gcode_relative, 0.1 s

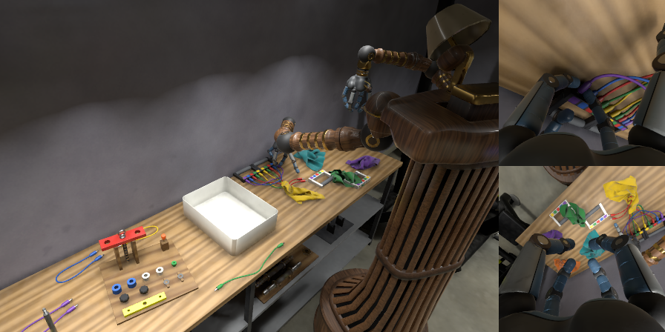R 547 47 486, 0 0 -100, 81 58 0, 44, tips 0 -32 178, 31 0 179, 0 31 178, -32 0 179. L 770 347 21, -9 17 -98, -86 -51 -1, 163, tips 0 148 155, 19 1 177, 0 -34 132, -18 -1 178. Base. Camera -899 1093 1170, 80 -26 -54, -28 -96 5

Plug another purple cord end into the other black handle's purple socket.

T1 G91 G1 X0.0 Y0.0 Z0.0 A0.0 B0.0 C0.0 S43.6
T2 G91 G1 X0.0 Y0.0 Z0.0 A0.0 B0.0 C0.0 S163.1
T2 M100 (ring) 0.4 1.7 0.8
